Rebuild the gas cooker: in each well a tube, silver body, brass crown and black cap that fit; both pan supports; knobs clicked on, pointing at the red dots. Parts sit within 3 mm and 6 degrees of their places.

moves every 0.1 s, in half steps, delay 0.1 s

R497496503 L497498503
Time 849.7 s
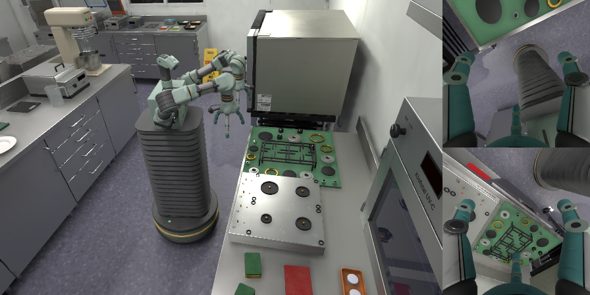C536 R500688551500600500508500600142t500418647i571541647m429541647e434637526 L516699635500600500492500400142t500582647i571459647m429459647e499654702

R497492503 L497492503
R497478503e507482502 L497478503e501484496
R499462503e507464502 L497462503e501466497
R499450503e506452500 L497452503e503454497
R497456503e508456499 L497456503e503460497
R497474503 Le503478497
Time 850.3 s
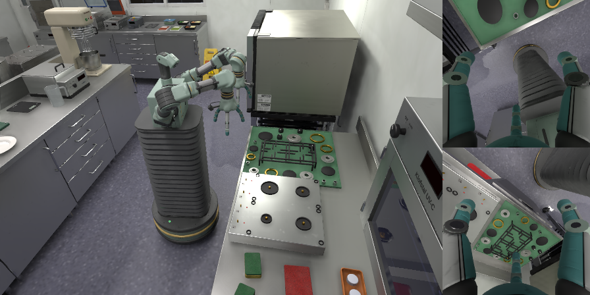C536 R500682551500600500508500600142t500418647i571541647m429541647e434631526 L516693635500600500492500400142t500582647i571459647m429459647e499647702

hold
hold
hold
hold
hold
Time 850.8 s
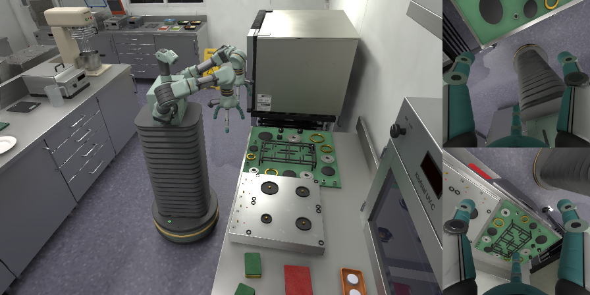C536 R500681550500600500508500600142t500418647i571541647m429541647e434629526 L516691635500600500492500400142t500582647i571459647m429459647e499646702

L503512497t500496500i496502500m504502500
L512530492500496500500t500488500i489506500m511506500
L526556483500490500500t500488500i490506500m510506500
L534572476500482500500t500490500i491506500m509506500
L545590469499476498500t500493500i491506500m509506500
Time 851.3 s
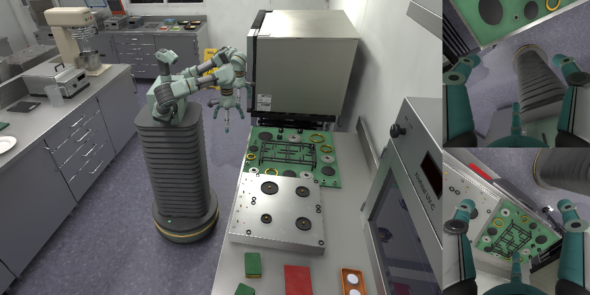C536 R500680551500600500508500600142t500418647i571541647m429541647e434629526 L519696633500600500495500400124t500570647i561465647m439465647e501651700

L552602465499470498500t500495500i490506500m510506500
L557608461499468498500t500495500i490505500m510505500
L562608457499466498500t500494500i490505500m510505500
L562610457499466498500t500493500i490505500m510505500
L562610457499466498500t500492500i490506500m510506500
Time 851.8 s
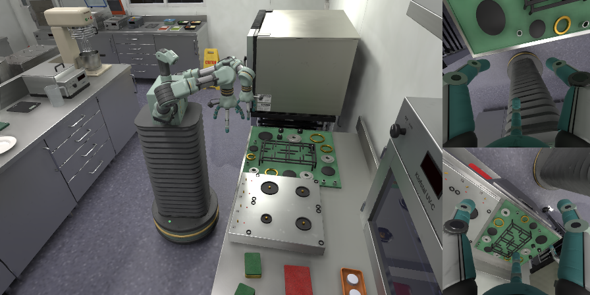C536 R500680551500600500508500600142t500418647i571541647m429541647e434629526 L531718625500600500516500401097t500561647i547473647m453473647e506666690

L552612465497466499500t500492500i490506500m510506500
R497496503 L541608472497468499500t500491500i490506500m510506500
L526600483499476498500t500491500i489506500m511506500
L514584491499484498500t500491500i489506500m511506500
L505564496t500488500i489506500m511506500
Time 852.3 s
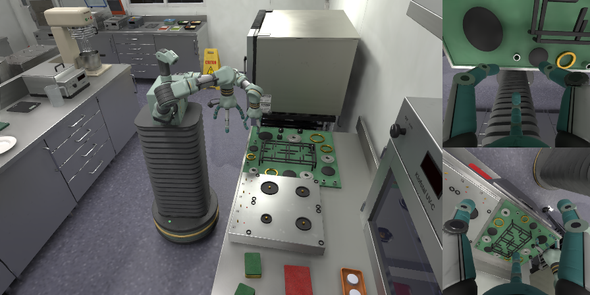C536 R500680550500600500508500600142t500418647i571541647m429541647e434629526 L540741618500600500537500407066t500548647i532481647m468481647e507681681

L500544500t500488500i495503500m505503500e501544491
L498524501t500487500i495503500m505503500e501528489
Lt500487500
Lt500491497i487508495m513508495
Lt500497500i499501500m501501500
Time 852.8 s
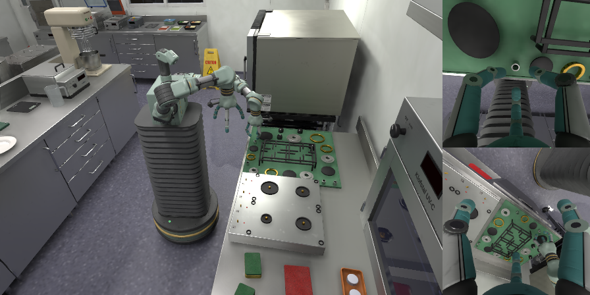C536 R500680551500600500508500600142t500418647i571541647m429541647e434629526 L541749617500600500539500408039t500529647i523486647m477486647e508686680

Lt500498500
Li505497502m495497502
hold
hold
hold
hold
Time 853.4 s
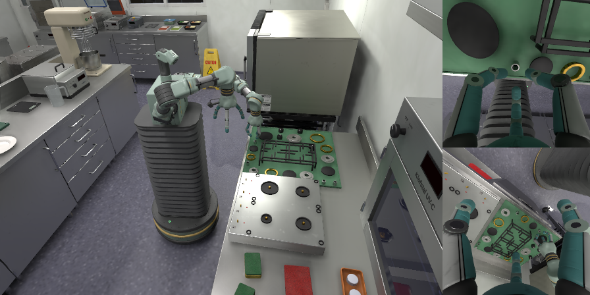C536 R500680551500600500508500600142t500418647i571541647m429541647e434629526 L541749617500600500539500408036t500526647i522487647m478487647e508686680

L496494506
hold
hold
hold
L499508504
L500520506501498502500
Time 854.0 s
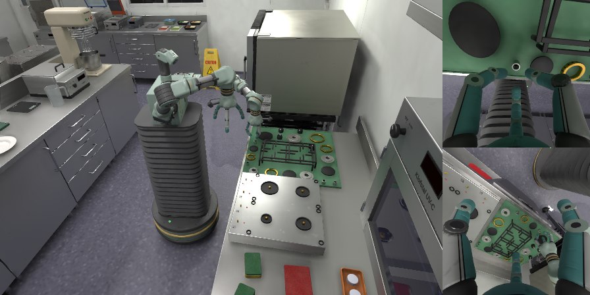C536 R500680551500600500508500600142t500418647i571541647m429541647e434629526 L541749618501600500539500408036t500526647i522487647m478487647e508686681

L502532506
L502538506
L499538504
L497538503
L497532503
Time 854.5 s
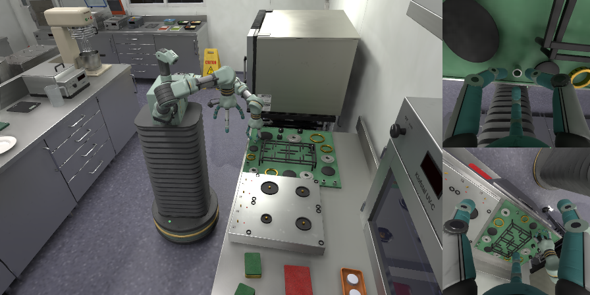C536 R500680551500600500508500600142t500418647i571541647m429541647e434629526 L541756618500600500540500408036t500526647i522487647m478487647e508691680

L499526503
L499520503
L499514503
L497508503
hold
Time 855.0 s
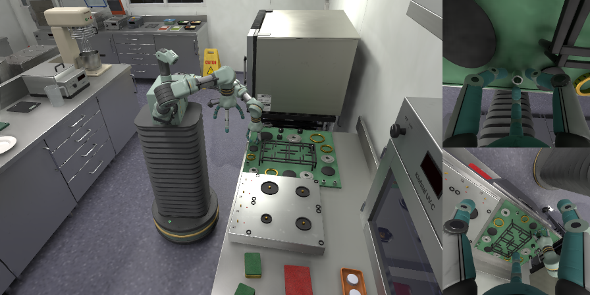C536 R500680551500600500508500600142t500418647i571541647m429541647e434629526 L542761618500600500540500408036t500526647i522487647m478487647e507694680

hold
hold
Lt500496500i496502500m504502500
Lt500491500i493504500m507504500
Lt500496499i494503498m506503498
Lt500498500i497502500m503502500
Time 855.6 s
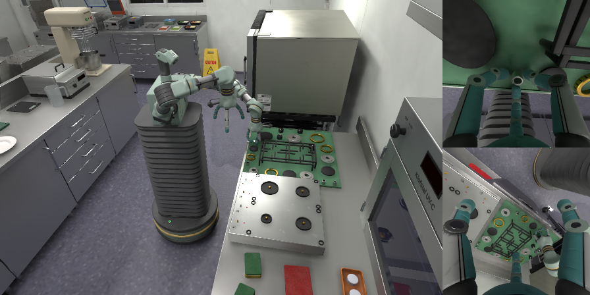C536 R500680551500600500508500600142t500418647i571541647m429541647e434629526 L541761618500600500540500408024t500520646i517490647m483490647e507694680

Lt500499500i499501500m501501500
Lt500494498i494504497m506504497
Lt500498500i498501500m502501500
Lt500498499i497502499m503502499
Lt500495498i493504497m507504497
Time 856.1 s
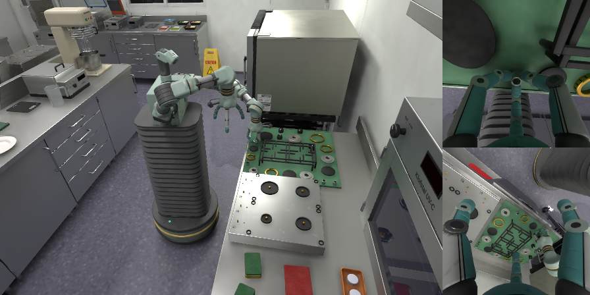C536 R500680551500600500508500600142t500418647i571541647m429541647e434629526 L541761618500600500540500408018t500518646i515492646m485492646e507694680

Lt500489495i486508492m514508492
L497494503t500489495i486508492m514508492
L497482503
L497466503
L495444510500496500500i488507493
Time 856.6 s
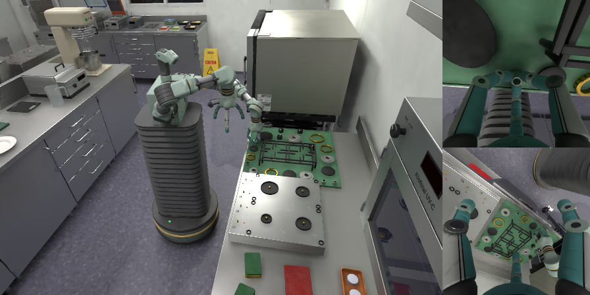C536 R500680551500600500508500600142t500418647i571541647m429541647e434629526 L541759619500600500540500408014t500516645i513493645m487493645e508693680

L492430521500492500500
L486418542500484500500
L481414559500476500500
L478416570500472500500
L476424571500472500500
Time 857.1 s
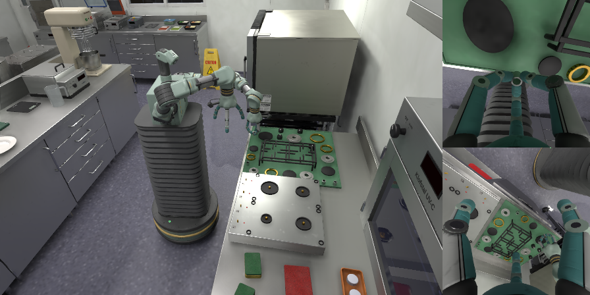C536 R500680551500600500508500600142t500418647i571541647m429541647e434629526 L539744626500600500550500414014t500516645i513493645m487493645e509683691

L479438566500478500500e501474563
L480454557500484500500e500484552
L484476543
L488492529501496502500
L493502517
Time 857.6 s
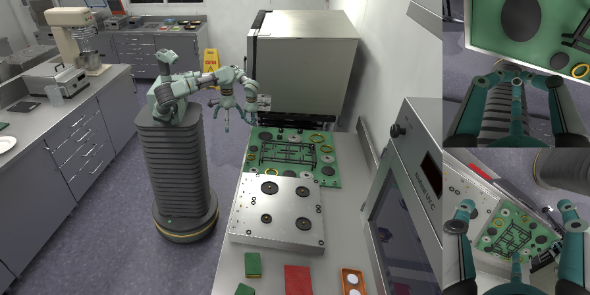C536 R500680551500600500508500600142t500418647i571541647m429541647e434629526 L536736637500600500560500420014t500516645i513493645m487493645e509679702

hold
hold
hold
hold
B501500498
B504498492
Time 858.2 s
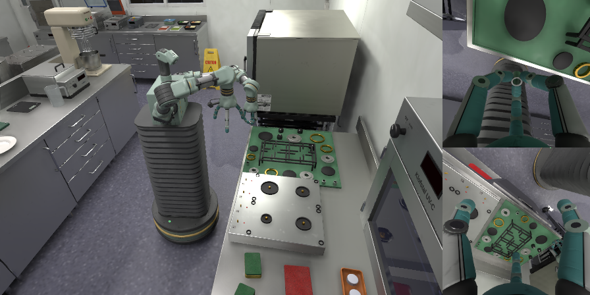C536 R499680550500600500508500600142t500418647i571541647m429541647e434629526 L536736637499600500559501420014t500516645i513493645m487493645e509679703

B508496483
L500498500 B513494473
B517492463
B522490454
B525488446
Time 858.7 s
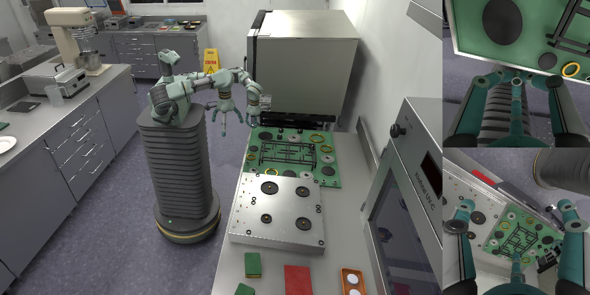C536 R496680538500600500518500598142t500418647i571541647m429541647e428629519 L541736621499600500551501414014t500516645i513493645m487493645e521680688

B529486439
B532484432
B534482426
B536481421
B538480417
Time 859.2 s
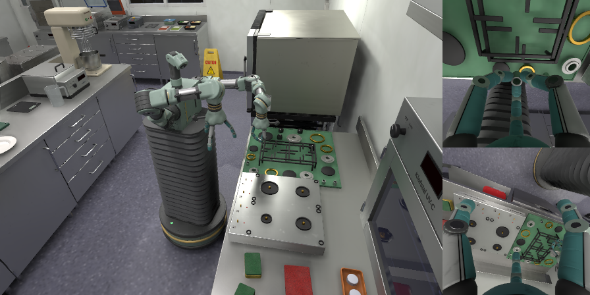C536 R482680508500600500541500591142t500418647i571541647m429541647e412629507 L546736578499600500529501404014t500516645i513493645m487493645e542679648

B540480414
B540479412
B541478411
B541478411
B540479413
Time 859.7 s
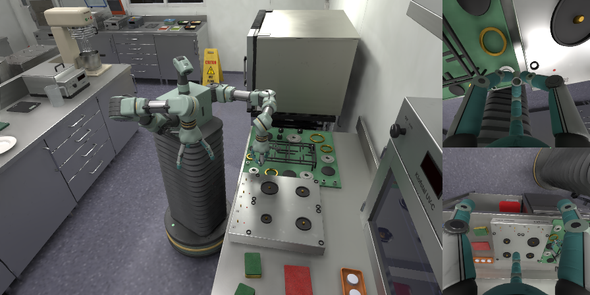C536 R455680477500600500567500574142t500418647i571541647m429541647e387629497 L537736525500600501499501400014t500516645i513493645m487493645e555679592

B539480416
Lm512507493 B537480419
B535482423
B533483429
L499496504498500501500 B530485435
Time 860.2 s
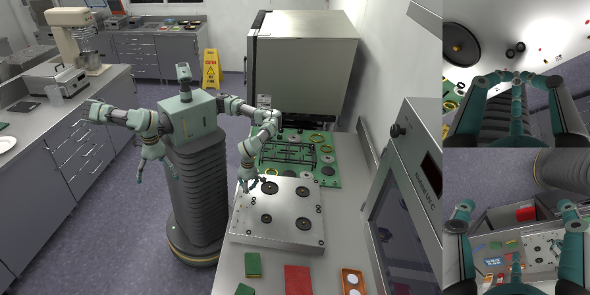C536 R420680456500600500586500551142t500418647i571541647m429541647e364629496 L512736477500600501469501405014t500516645i513493645m487493645e551679541

B527487442
B523489450
B519491459
B515493469
B511495478
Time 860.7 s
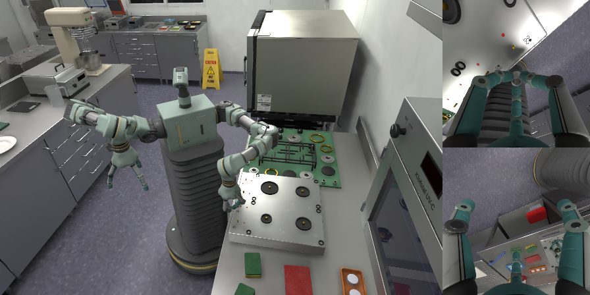C536 R401680449500600500593500537142t500418647i571541647m429541647e350629498 L495736456500600500455500411014t500516645i513493645m487493645e543679511

B506497487
hold
hold
hold
L501498504
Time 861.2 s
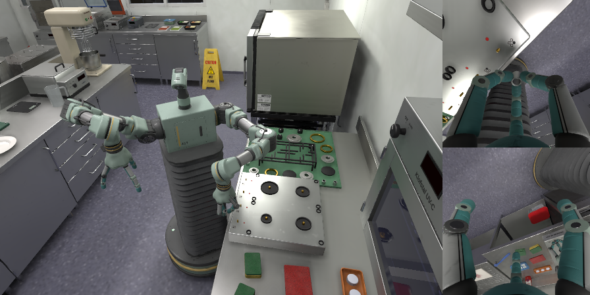C536 R399680449500600500593500536142t500418647i571541647m429541647e348629498 L493736455500600500454500411014t500516645i513493645m487493645e541679507

hold
hold
hold
hold
hold
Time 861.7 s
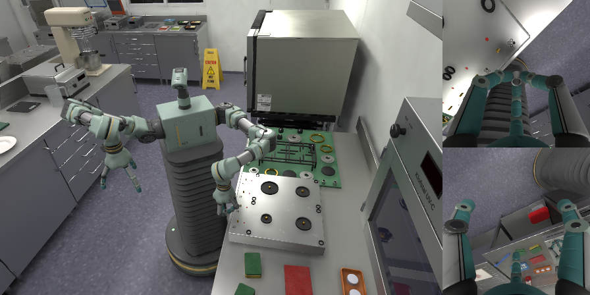C536 R399680449500600500593500536142t500418647i571541647m429541647e348629498 L493736454500600500454500411014t500516645i513493645m487493645e541680507

L516496516
L530496528
L553494546
L568492560
L583490574
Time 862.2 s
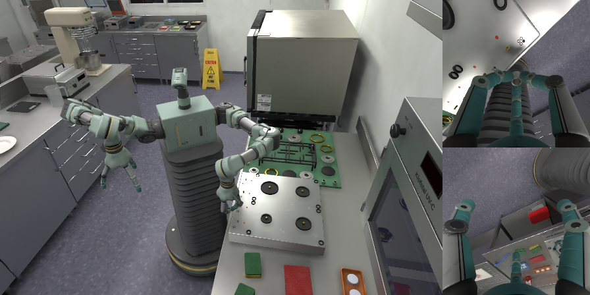C536 R399680449500600500593500536142t500418647i571541647m429541647e348629498 L501736462500600500454500411014t500516645i513493645m487493645e548679512

L595490585
L603490591
L606490594
L606490594
R501498502 L606492594
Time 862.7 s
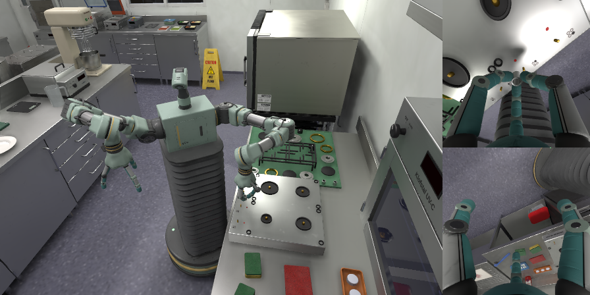C536 R399680449500600500593500536142t500418647i571541647m429541647e348629498 L520734478500600500454500411014t500516645i513493645m487493645e568678530

L606492594
L606494594
L601496592
L595502585
L583508574
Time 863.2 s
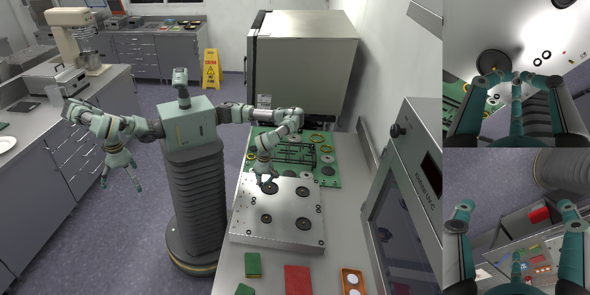C536 R399680449500600500593500536142t500418647i571541647m429541647e348629498 L543734498499600500454500411014t500516645i513493645m487493645e582678555

L568512560
L545516542
L528520527
hold
L504508507
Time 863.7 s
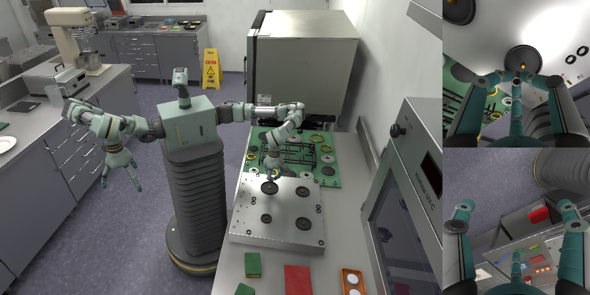C536 R400680449500600500593500536142t500418647i571541647m429541647e348629498 L551737505499600500454500411014t500516645i513493645m487493645e586681567

hold
Lt500489495i489507494m512506494
hold
hold
hold
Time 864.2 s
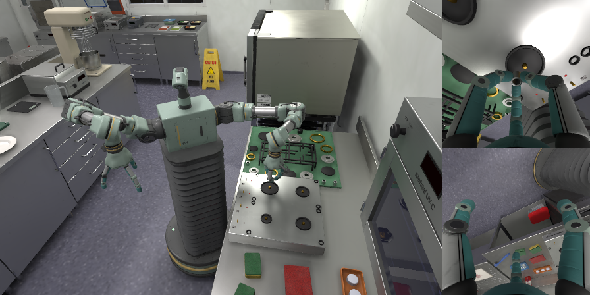C536 R399680449500600500593500536142t500418647i571541647m429541647e348629498 L552738505500600500454500411014t500515645i513493645m487492645e586681567

hold
L497498499
hold
hold
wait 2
L489502493
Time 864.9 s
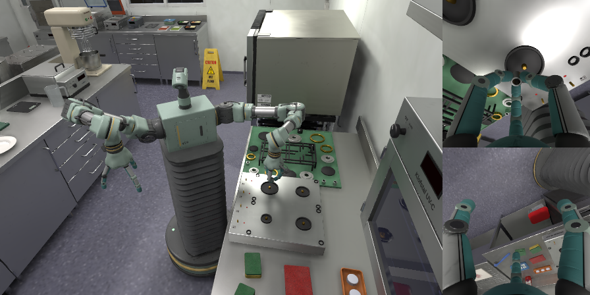C536 R399680449500600500593500536142t500418647i571541647m429541647e348629498 L551738505500600500454500411014t500515645i513493645m487492645e586681567

L482506485499500498500
L481516479
L483524480
L490530489
L494530496
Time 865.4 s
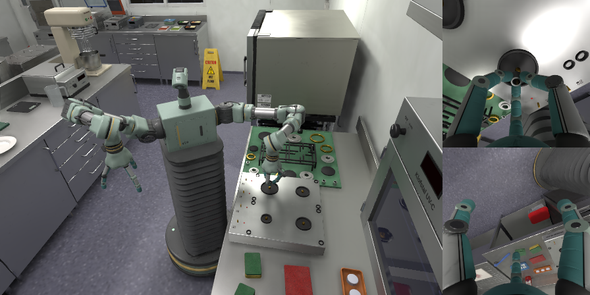C536 R399680449500600500593500536142t500418647i571541647m429541647e348629498 L548743501500600500454501411014t500515645i513493645m487492645e585683562

L499524503
L499516503
L499510503
L499504503i488507493m512508493
hold
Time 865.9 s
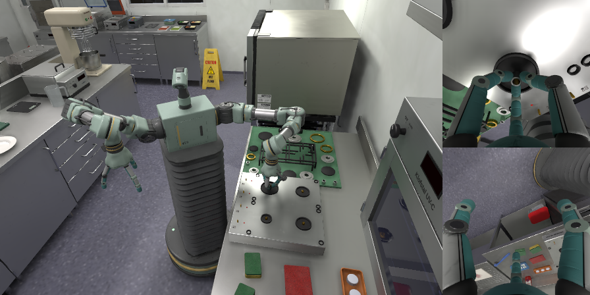C536 R399680449500600500593500536142t500418647i571541647m429541647e348629498 L548746501500600500454500411014t500515645i513493645m487492645e585685561

hold
hold
L499496503t500492496i491505495m509506495
Lt500497499i497502499m503502499
L499492503t500501500i501500500m499500500
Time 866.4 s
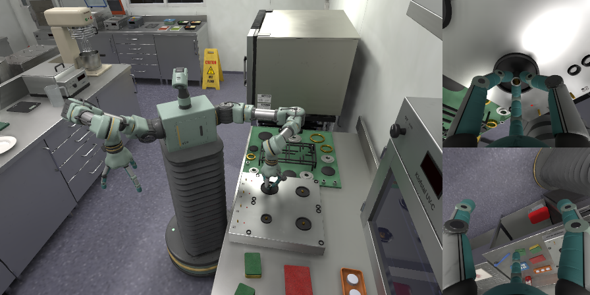C536 R399680449500600500593500536142t500418647i571541647m429541647e348629498 L548746501500600500454500411015t500516646i513492645m487492646e585685561

L501488502t500502500i502499500m498499500
L501474502t500503500i503499500m497498500
L506460504t500504500i503498500m497498500
L528450510t500506500i506496500m494496500
L558450517500498500500t500506501i506496501m494497501
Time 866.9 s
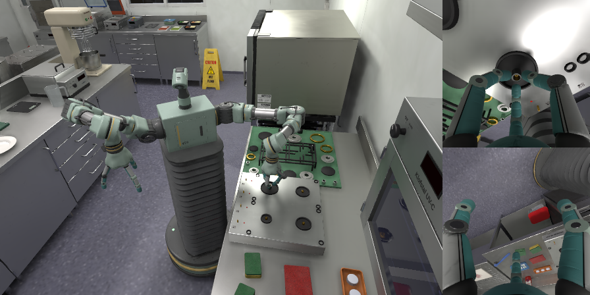C536 R399680449500600500593500536142t500418647i571541647m429541647e348629498 L551740502500600500454500411027t500522646i518489645m482489646e585682562

L591460528500496500500m495497501
L613472533500494500500
L627482537500494500500t500501500
L634488539500492500500t500501500i501500500
L634492539500492500500
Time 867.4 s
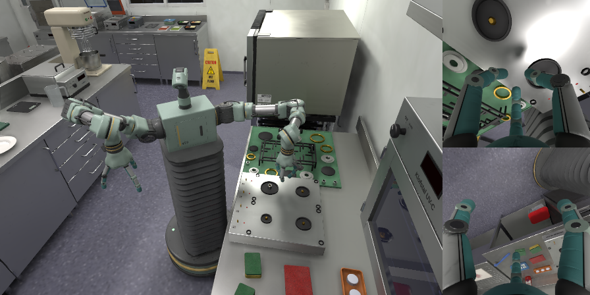C536 R400680449500600500593500536142t500418647i571541647m429541647e348629498 L575735508500600500458500409035t500526646i522487646m478487646e588680576

L634496539499492498500
L632500538499492498500
L632504538499492498500
L632510539501492497500
L632516538499492498500
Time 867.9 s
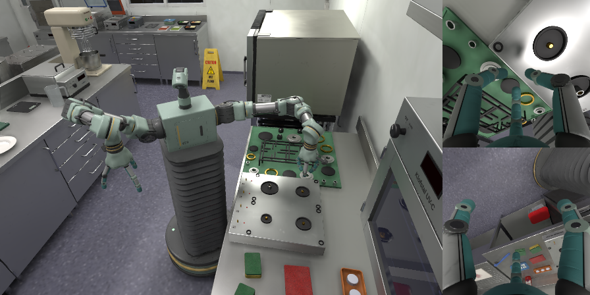C536 R400680449500600500593500536142t500418647i571541647m429541647e348629498 L600736515500600500462500407035t500526646i522487646m478487646e588681585

L625528536499492498500
L611540532
L584550526501494497500
L558556517
L531550511
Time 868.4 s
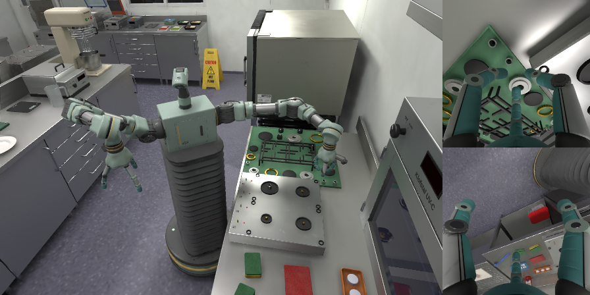C536 R400680449500600500593500536142t500418647i571541647m429541647e348629498 L621744521500600500467500406035t500526646i522487646m478487646e588684584

L514540506
L503522503
hold
hold
hold
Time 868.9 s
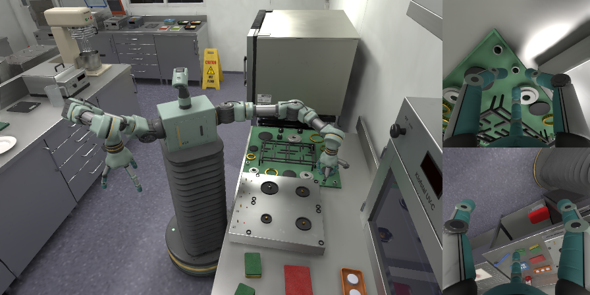C536 R400680449500600500593500536142t500418647i571541647m429541647e348629498 L624750522501600500467501406035t500526646i522487646m478487646e588686583

hold
hold
L496496501
hold
hold
L496496501
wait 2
L499508504
L501522508499500503500
L501536508
L500540506
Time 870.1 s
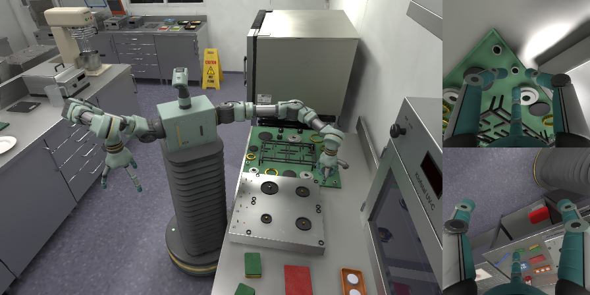C536 R400680449500600500593500536142t500418647i571541647m429541647e348629498 L624752522500600500467500406035t500526646i522487646m478487646e589687583

L499538503
L496534501
L496526501
L496518501
L498510501
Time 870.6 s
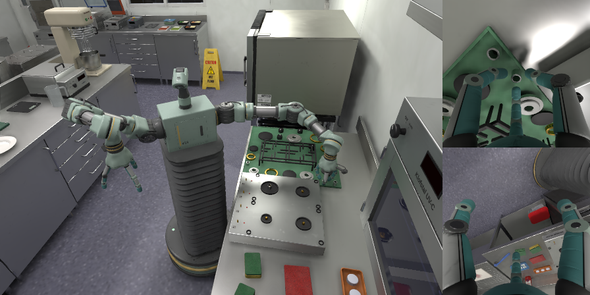C536 R400680449500600500593500536142t500418647i571541647m429541647e348629498 L624760522499600500467500406035t500526646i522487646m478487646e589690583

hold
L498498501
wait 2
Lt500492500i493504500m507504500
Lt500498499i498501499m502501499
Lt500494498i492504497m508505497
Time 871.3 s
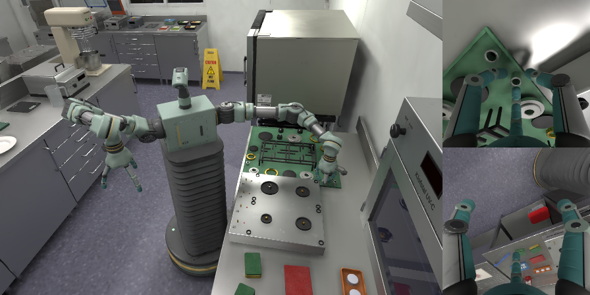C536 R400680449500600500593500536142t500418647i571541647m429541647e348629498 L624761522500600500467500406029t500522647i520489646m480489647e588691583

Lt500496500i496502500m504502500
Lt500497501i498501501m502501501
Lt500498502i499501502m501501502
Lt500499500m501500500
Lt500495498i494504497m507504497
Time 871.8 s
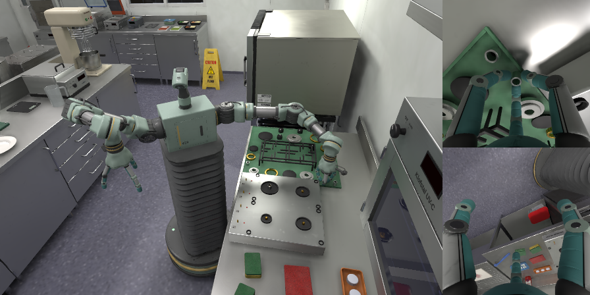C536 R400680449500600500593500536142t500418647i571541647m429541647e348629498 L624761522500600500467500406019t500518647i516491647m485491647e588691583

Lt500497500i498501500m502501500
Lt500496499i495503498m505503498
Lt500492496i489506495m510506495
Lt500488493i484509490m516509490
L496488501t500489494i485508491m515508491
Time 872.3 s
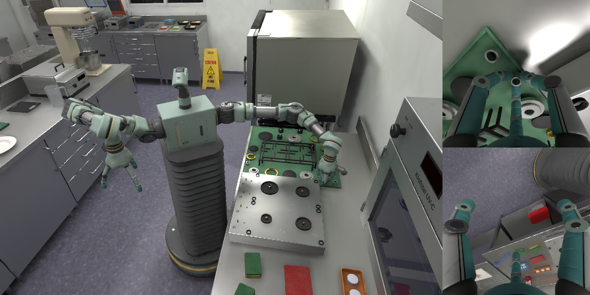C536 R400680449500600500593500536142t500418647i571541647m429541647e348629498 L624761522500600500467500406014t500515645i513493646m487492646e588691583

L496470501
L496446501t500489495i486508492m514508492
L493422498
L482404489
L465394476
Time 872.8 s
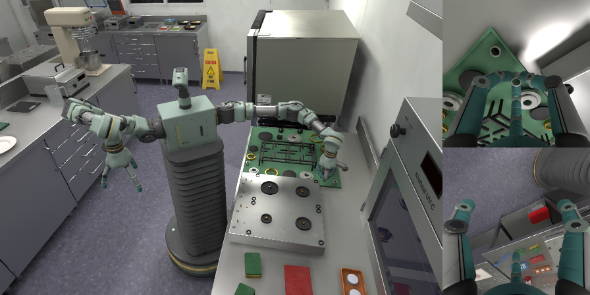C536 R400680449500600500593500536142t500418647i571541647m429541647e348629498 L623751522500600500467500406014t500515646i513493646m487493646e589687584

L442400458
L422416441
L405438427
L397458420
L394474418
